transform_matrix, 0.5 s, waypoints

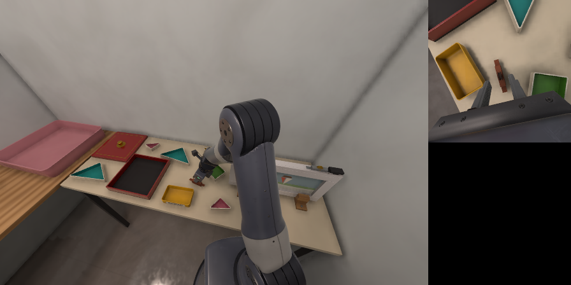R 462 212 82, 19 33 -92, 87 -49 0, 40. Head -3 43. Camera 24 150 742, 73 -4 -68, -5 -100 0
matrix: 0.448 0.874 0.187 0.462 0.808 -0.485 0.334 0.212 0.383 0.002 -0.924 0.082; gripper: 0.040
head: -0.051 0.752

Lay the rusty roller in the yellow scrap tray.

matrix: 0.448 0.874 0.188 0.470 0.807 -0.486 0.335 0.221 0.384 0.001 -0.923 0.085
